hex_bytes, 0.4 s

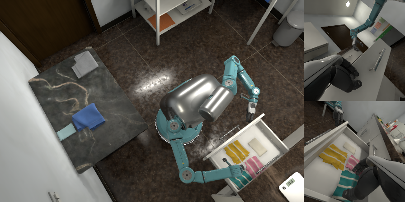R 519 1617 137, -10 99 -11, 93 13 35, 60, tips 15 9 125, 21 84 125, 4 84 125. L 693 1716 515, -12 76 -63, 14 64 75, 14, tips 15 -33 124, 21 -61 126, 4 -63 126. Base. Camera 2409, -3 93 37, 100 3 0

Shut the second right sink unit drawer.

8008008008008008005F58008008008008008008008008008177EB7DC76A82A839DC680080080080080080080080C7F9800800800
